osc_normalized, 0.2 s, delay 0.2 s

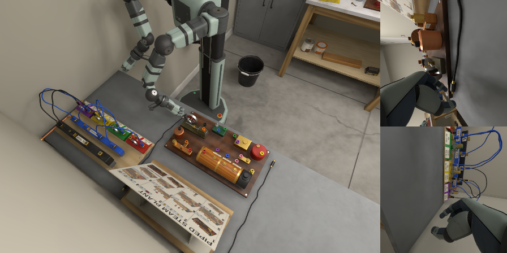R 500 -132 111, 25 -60 -76, 92 38 0, 13, tips 13 21 104, 13 58 106, 5 36 62, -9 34 55. L 405 300 37, -65 -1 -76, 2 -100 0, 14, tips 12 -21 104, 13 -58 105, 6 -37 62, -8 -34 55. Base. Camera 758 891 994, -29 -43 -86, -78 63 -5

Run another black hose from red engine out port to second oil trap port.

[0.000, 0.000, 0.000, 0.000, 0.000, 0.000, 0.66, 0.000, 0.000, 0.000, 0.000, 0.000, 0.000, 0.000, 0.000, 0.000, 0.000, 0.000, 0.000, -0.002, 0.004, -0.003, 0.027, 0.006, 0.007, 0.66, 0.000, 0.000, 0.000, 0.000, 0.000, 0.000, 0.000, 0.000, 0.000, 0.000, 0.000, 0.000, 0.000, 0.000, 0.000]
